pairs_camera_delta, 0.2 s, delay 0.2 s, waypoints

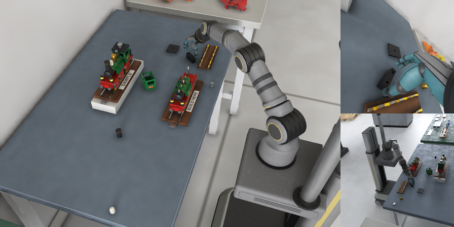R 100 -291 1638, 1 67 74, -54 -62 57, 64, tips 13 1 105, 20 78 106, 6 78 105. Base. Camera 1061, -1 -68 -74

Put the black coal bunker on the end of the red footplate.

position x=+0 y=+15 z=+16 grip=+1 thumb thumb_x=+0 thumb_y=+0 thumb_z=+0 index index_x=+0 index_y=+0 index_z=+0 middle middle_x=+0 middle_y=+1 middle_z=-1 | base forward=+0 left=+1 turn_left=+0.0
